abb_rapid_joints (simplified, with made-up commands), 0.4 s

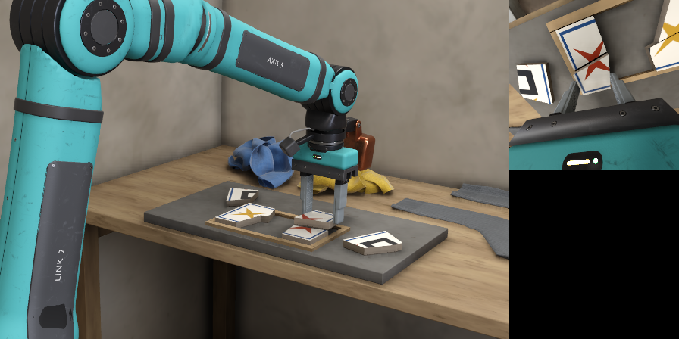R joints 0 7 103 0 70 -3, 708 0 55, 0 0 -100, -4 100 0, 56. Camera -461 -848 532, 73 63 -27, 66 -75 2
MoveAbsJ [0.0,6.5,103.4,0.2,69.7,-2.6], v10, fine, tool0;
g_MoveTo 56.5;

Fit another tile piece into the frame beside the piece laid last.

MoveAbsJ [0.1,6.8,104.6,0.2,68.3,-2.7], v40, fine, tool0;
g_MoveTo 46.8;
